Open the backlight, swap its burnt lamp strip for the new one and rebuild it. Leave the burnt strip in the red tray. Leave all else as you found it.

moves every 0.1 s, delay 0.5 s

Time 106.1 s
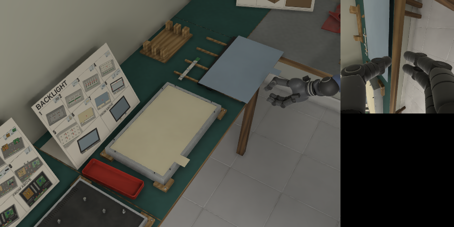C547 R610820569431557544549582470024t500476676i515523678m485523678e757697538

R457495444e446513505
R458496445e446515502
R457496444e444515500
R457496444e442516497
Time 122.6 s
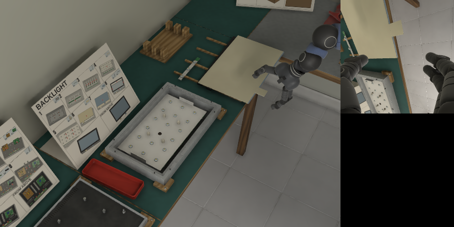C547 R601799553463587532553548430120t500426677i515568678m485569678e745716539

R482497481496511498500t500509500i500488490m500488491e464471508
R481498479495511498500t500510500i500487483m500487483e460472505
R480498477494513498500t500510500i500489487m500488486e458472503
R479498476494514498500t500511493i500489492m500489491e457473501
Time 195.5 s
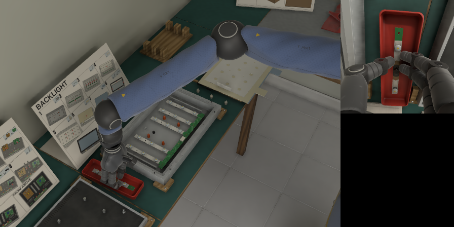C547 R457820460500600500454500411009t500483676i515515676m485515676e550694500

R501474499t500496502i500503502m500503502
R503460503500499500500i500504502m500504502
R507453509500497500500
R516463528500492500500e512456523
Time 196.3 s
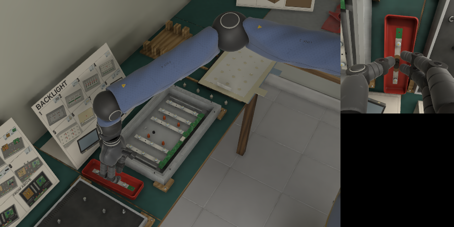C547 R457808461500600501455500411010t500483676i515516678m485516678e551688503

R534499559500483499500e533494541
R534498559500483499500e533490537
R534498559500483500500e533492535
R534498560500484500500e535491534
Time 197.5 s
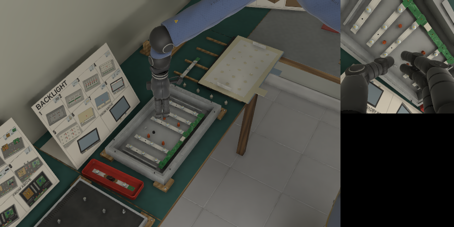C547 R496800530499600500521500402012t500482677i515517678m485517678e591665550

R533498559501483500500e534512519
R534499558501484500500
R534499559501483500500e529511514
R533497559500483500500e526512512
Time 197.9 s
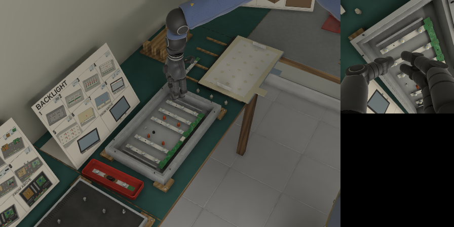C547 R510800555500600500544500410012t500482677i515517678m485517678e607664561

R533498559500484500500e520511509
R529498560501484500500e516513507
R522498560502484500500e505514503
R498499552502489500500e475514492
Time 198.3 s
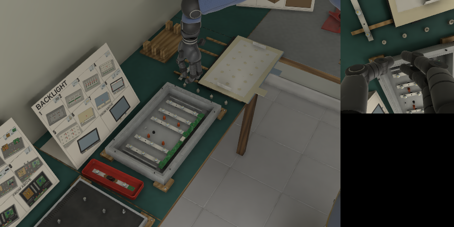C547 R524800581499600500564500423012t500482677i515517678m485517678e622667569

R474501539501495500500
R469510522
R482517510
R494513502502500500500
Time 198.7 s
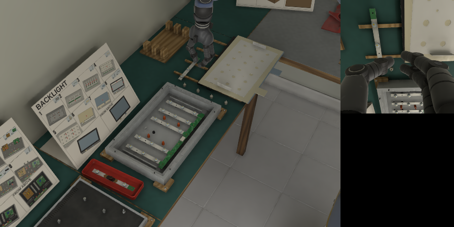C547 R537800606499600499581500441012t500482677i515517678m485517678e633670574

hold
hold
hold
hold
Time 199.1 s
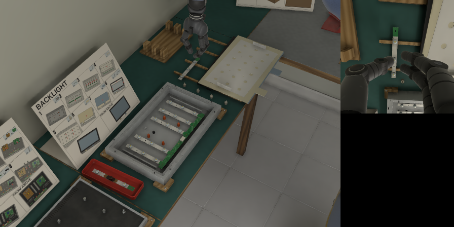C547 R530804621500600498585499447012t500482677i515517678m485517678e621676569

hold
R500499498
R500498498
R500498498
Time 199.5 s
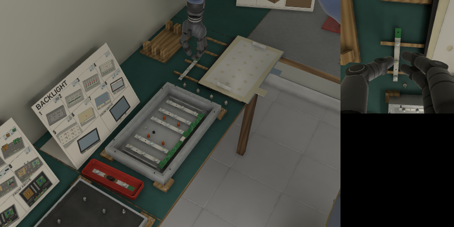C547 R529806621500600500585500447012t500482677i515517678m485517678e619678568

hold
hold
R500508499
R500518499
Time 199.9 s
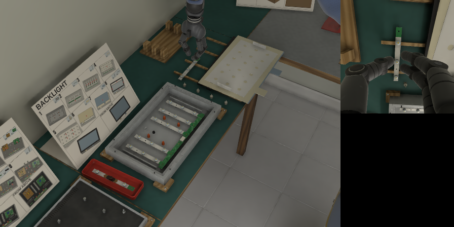C547 R528806621500600500585500447012t500482677i515517678m485517678e618679568

R501526499501499499500
R501527499e487531494
R500521499e490530494
R501514498
R501505498
hold
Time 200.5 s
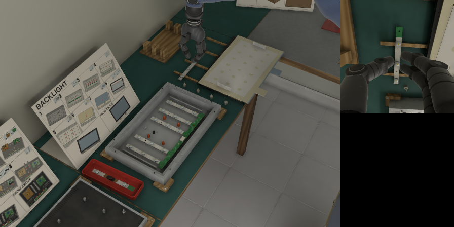C547 R528812621500600500585500447012t500482677i515517678m485517678e617681567

hold
hold
hold
hold
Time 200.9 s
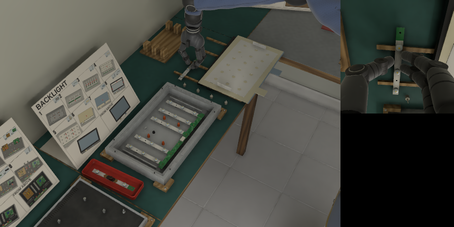C547 R528820622501600500585499448012t500482677i515516678m485517678e614690566

R501498499
Ri500501500
hold
R501498498
hold
Rt500504500i500496500m500496500
Rt500505500i500495500m500495500
Rt500505500m500495500
Rt500505500i500495500m500495500
Rt500505500i500495500m500495500
Rt500504500i500495500m500495500
Rt500503499i500498499m500497499
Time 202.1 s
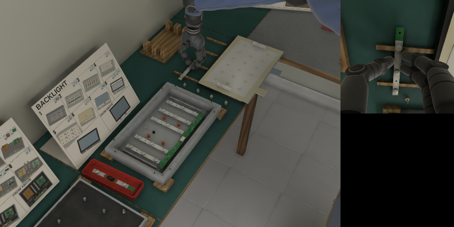C547 R528820622500600500585500448011t500483677i515517678m485516678e615690566

Rt500508496i500494497m500493497
Rt500513494i500490496m500490496
Rt500515493i500489496m500488495
hold
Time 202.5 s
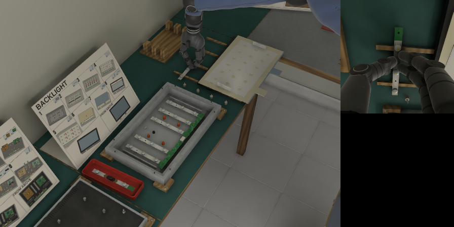C547 R528820622500600500585500448000t500489677i515510678m485510678e615690566

R501496498i500489495
R501493498
R501489499
R501485499
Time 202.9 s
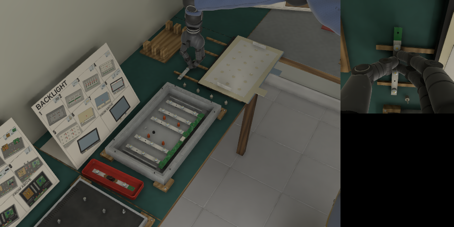C547 R528820622500600500585500448000t500491676i515508678m485508678e615690566

R501476498
R503467497
R510461493
R520461486499501500500
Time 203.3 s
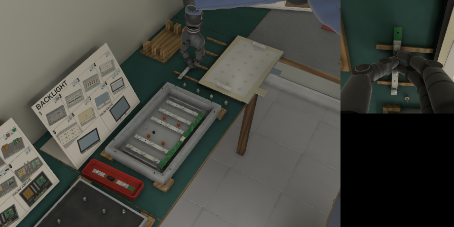C547 R528819621500600500585500448000t500491676i515508678m485508678e615689567

R527474473499503500500
R529490463499507499500
R514499456499512499500e520501507
R496499454499517500500e503502501
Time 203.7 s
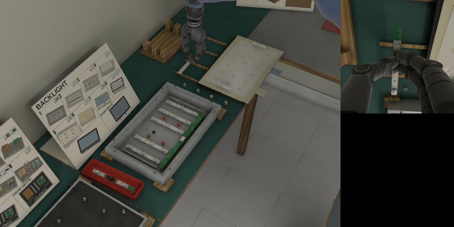C547 R529809621500600501585500448000t500491676i515508678m485508678e618684568

R484499453499519500500
R483499454499519499500
R484499455499519499500
R483499456499519500500
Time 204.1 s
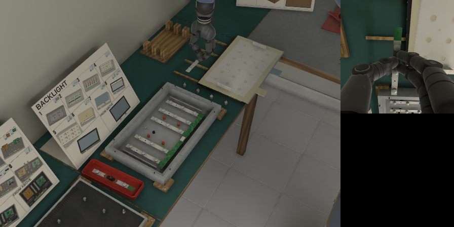C547 R539800610500600501582500442000t500491676i515508678m485508678e635675574

R483499456500519500500
R483498456500519500500e481507493
R483498455499519500500e479497492
R483498455499519500500e476494490
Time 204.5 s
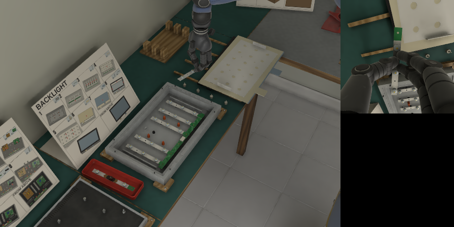C547 R533800592501600501563500423000t500491676i515508678m485508678e635676575

R483498456500519500500e478497491
R483499456500519500500
R484498457499519500500
R484499456499519500500e475498488
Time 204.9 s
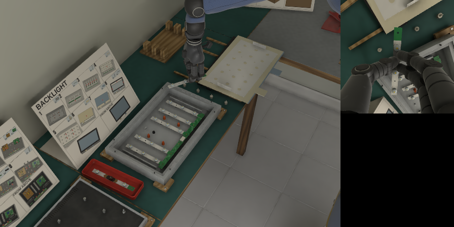C547 R526800574501600501540501408000t500491676i515508678m485508678e630679573

R483498456500519500500e474493487
R482497455500518500500e475499487
R483499456500519500500e477509488
R483499458500519500500e474501485
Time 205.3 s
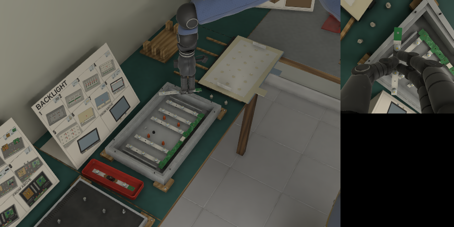C547 R519800556501600501513501401000t500491676i515508678m485508678e621677569

R483498457500519500500e471494482
R483499456500518500500e472500482
R484504457499518500500e476510485
R486512461499517500500e477517484
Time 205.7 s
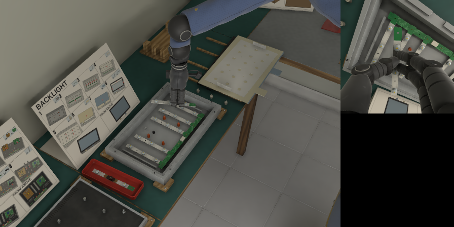C547 R511800538501600501486501401000t500491676i515508678m485508678e611676564

R490522474500511501500
R496531486500505500500
R500525497
R501518499
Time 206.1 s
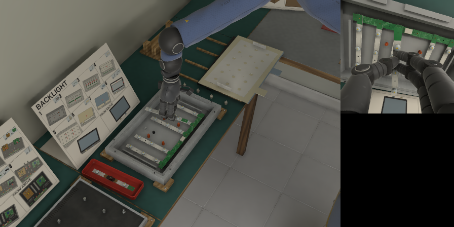C547 R504800520501600501459501409000t500491676i515508678m485508678e599675558

R501509499
hold
R500500499501500501500
R500499499
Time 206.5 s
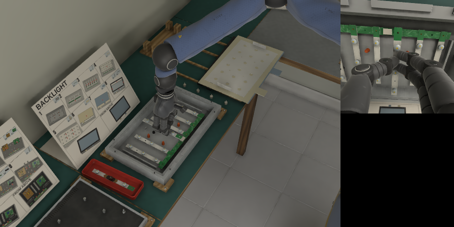C547 R500810512501600500447501415000t500491676i515508678m485508678e592682553

hold
hold
R500502498499500500500
R499505498498500501500
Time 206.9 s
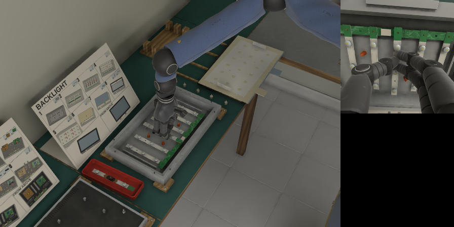C547 R500814512501600500447500415000t500491676i515508678m485508678e591686552

R499506498
R500504499
R501503498
R501502499
R501501499
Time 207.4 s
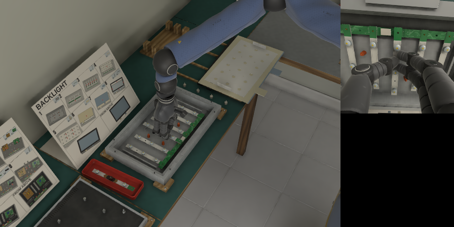C547 R500815511500600500447500415000t500491676i515508678m485508678e592687552

R500501499
R500501499
R500502499
R501502499
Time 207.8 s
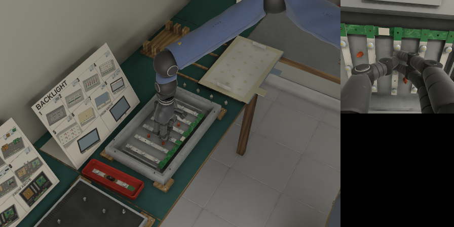C547 R500818511500600498447498415000t500491676i515508678m485508678e592689553

hold
R501502499
hold
hold
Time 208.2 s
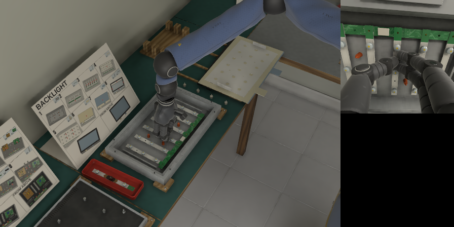C547 R500819511500600498447498415000t500491676i515508678m485508678e592689552

Rt500512494i500491496m500490495
R501501499t500503497i500498498m500498498
Rt500494500i500506500m500506500
Rt500490500i500509500m500509500
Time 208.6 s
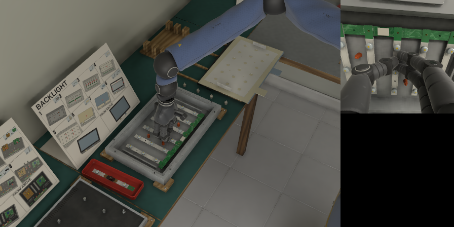C547 R500819511499600498447498415000t500492676i515508678m485508678e592690553

Rt500489501i500509501m500510501
Rt500489502
Rt500495501m500502500
Rt500500501
